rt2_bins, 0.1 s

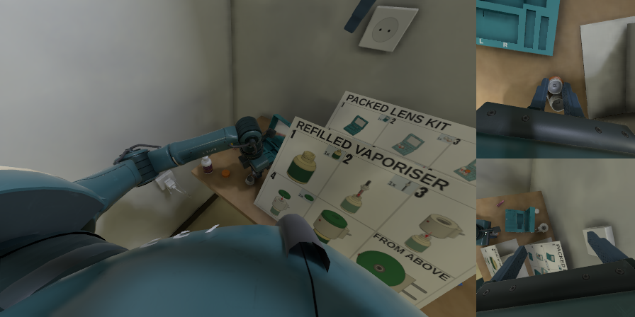R 606 -96 465, 49 12 -86, 82 -40 41, 110. L 460 62 31, 16 -15 -98, -71 -71 -1, 26. Base. Head 17 49. Camera 104 23 506, 63 19 -75, 29 -96 0

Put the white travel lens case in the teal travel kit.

0 128 128 126 128 128 128 0 134 128 135 130 133 123 206 128 128 128 128 128
